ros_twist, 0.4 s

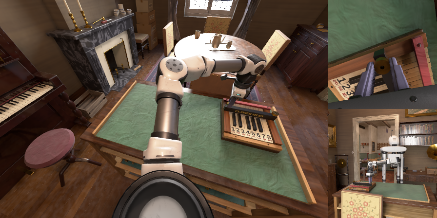R 705 -371 114, 1 0 -100, 90 -44 0, 26. Base. Head -1 47. Camera 249 -1 574, 68 -1 -74, -2 -100 0

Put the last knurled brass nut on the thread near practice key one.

twist: {linear: {x: 0.000, y: 0.000, z: 0.000}, angular: {x: 0.03, y: 0.01, z: -2.18}}
gripper: {position: 0.000}
cmd_vel: {linear: {x: 0.000, y: 0.000}, angular: {z: 0.000}}
head: {pan: 0.00, tilt: 0.00}
